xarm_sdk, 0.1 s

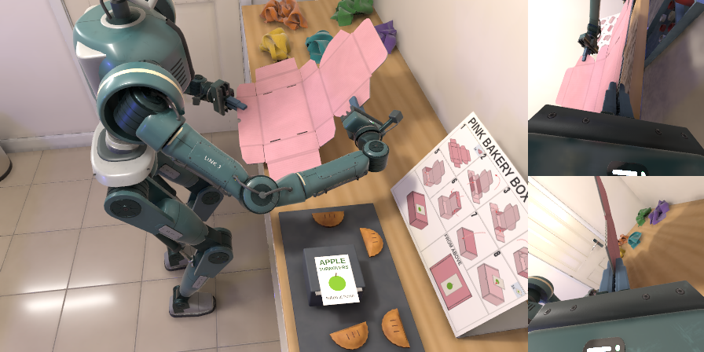R 587 -108 190, 10 100 0, 80 -8 -60, 2. L 301 126 34, 66 -76 0, 0 0 -100, 3. Base. Camera 194 -968 917, 10 66 -74, 98 -18 -3
right.set_servo_cartesian([586.7, -107.7, 189.6, -89.8, -53.2, -5.7])
right.set_gripper_position(16)
left.set_servo_cartesian([301.4, 126.1, 34.2, -90.1, 0.2, -139.1])
left.set_gripper_position(20)
base.move(0.0, 0.0, 0.0)

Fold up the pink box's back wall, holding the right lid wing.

right.set_servo_cartesian([565.0, -103.4, 156.5, -89.4, -62.2, -5.1])
right.set_gripper_position(0)
left.set_servo_cartesian([306.7, 125.0, 20.4, -100.9, -10.3, -138.1])
left.set_gripper_position(0)
